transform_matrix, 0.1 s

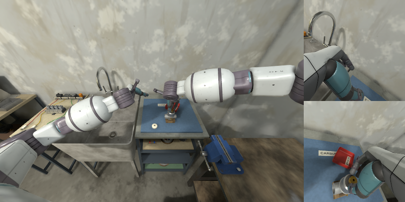R 732 1 143, -1 2 -100, 91 -40 -2, 28, tips 22 33 153, 34 81 154, 9 81 154. L 736 226 252, 68 -46 -57, -56 -83 0, 44, tips 22 -14 153, 22 -101 154, 8 -54 93. Camera 163 20 654, 76 18 -62, 23 -97 0
right matrix: 0.405 0.914 -0.008 0.732 0.914 -0.404 0.019 0.001 0.014 -0.015 -1.000 0.143; gripper: 0.028; thumb: 0.022 0.033 0.153; index: 0.034 0.081 0.154; middle: 0.009 0.081 0.154
left matrix: 0.474 -0.556 0.682 0.736 -0.313 -0.831 -0.460 0.226 0.823 0.005 -0.568 0.252; gripper: 0.044; thumb: 0.022 -0.014 0.153; index: 0.022 -0.101 0.154; middle: 0.008 -0.054 0.093

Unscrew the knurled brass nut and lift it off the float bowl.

right matrix: 0.765 0.644 -0.007 0.732 0.644 -0.765 0.003 0.002 -0.004 -0.007 -1.000 0.142; gripper: 0.026; thumb: 0.023 0.034 0.153; index: 0.034 0.080 0.154
left matrix: 0.474 -0.557 0.682 0.736 -0.313 -0.830 -0.461 0.226 0.823 0.005 -0.567 0.253; thumb: 0.022 -0.013 0.153; index: 0.022 -0.102 0.155; middle: 0.008 -0.055 0.093
